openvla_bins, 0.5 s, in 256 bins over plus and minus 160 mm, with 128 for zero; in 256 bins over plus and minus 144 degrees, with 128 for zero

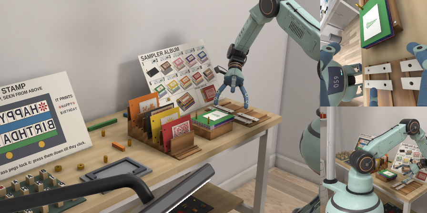R 303 -29 2026, -17 84 -51, 6 52 85, 130, tips 0 -73 146, 63 37 147, -63 36 147. Base. Camera 821, 1 -93 -38

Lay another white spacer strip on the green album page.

155 135 134 145 122 124 234 128 128 128 128 128 128 128 128 128 128 128 128
